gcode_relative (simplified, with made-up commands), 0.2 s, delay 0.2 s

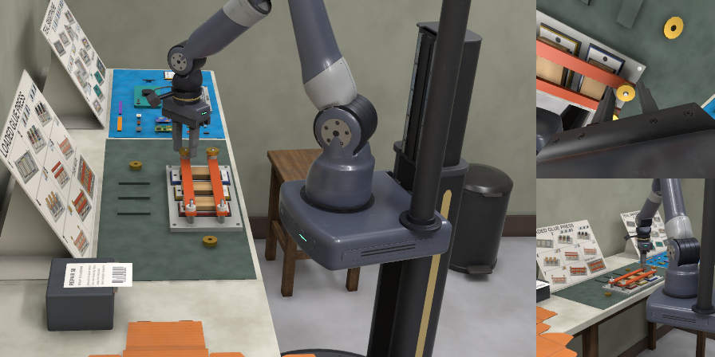R 327 -272 65, -1 1 -100, 49 -87 -1, 38. Base. Camera 871 1489 900, -36 -82 -44, -93 36 7

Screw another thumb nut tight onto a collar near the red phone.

G91 G1 X5.3 Y-3.2 Z12.8 A0.0 B0.0 C6.7 S38.4
